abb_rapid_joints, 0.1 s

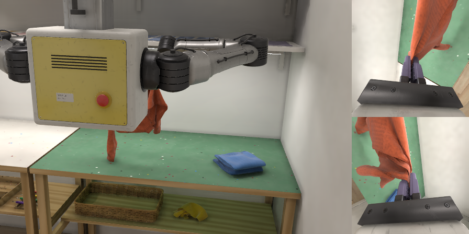R joints 99 46 -94 132 57 -71 -2, 482 -116 1190, 62 26 -74, 77 0 64, 4. L joints 94 49 -88 133 57 -72 -6, 482 133 1190, 62 -26 -74, -77 0 -64, 4. Torso joints 506. Base. Camera -984 -388 1456, 95 13 -29, 14 -99 3
T_ROB_R: MoveAbsJ [99.0,46.1,-93.8,132.1,56.9,-70.5,-1.9], vmax, fine, tool0;
T_ROB_R: g_MoveTo 4.4;
T_ROB_L: MoveAbsJ [94.2,49.3,-88.3,132.8,57.2,-72.3,-6.3], vmax, fine, tool0;
T_ROB_L: g_MoveTo 4.3;
Set_torso [506.3];
Set_base [0.0,0.0,0.0];

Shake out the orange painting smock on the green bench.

T_ROB_R: MoveAbsJ [99.1,46.1,-93.8,132.1,57.0,-70.5,-1.9], vmax, fine, tool0;
T_ROB_R: g_MoveTo 5.5;
T_ROB_L: MoveAbsJ [94.3,49.3,-88.3,132.8,57.2,-72.2,-6.5], vmax, fine, tool0;
T_ROB_L: g_MoveTo 0.0;
Set_base [0.0,0.2,0.0];
